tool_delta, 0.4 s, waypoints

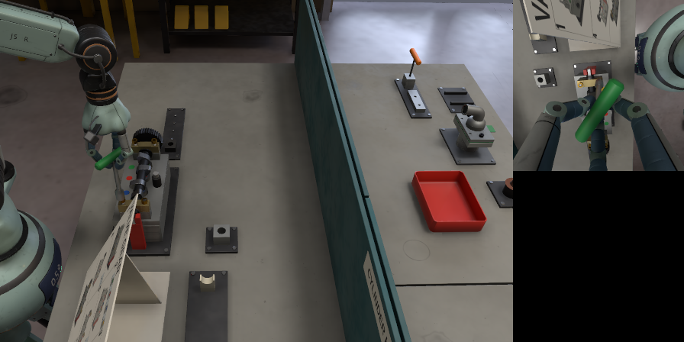R -283 713 791, 1 99 -11, -84 6 54, 4, tips 0 -13 147, 9 6 146, -6 3 146. Base. Camera 977, 2 68 73, 100 -3 0

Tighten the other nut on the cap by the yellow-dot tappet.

R500500502500500498496t501515492i491488493m505497497 B500500500
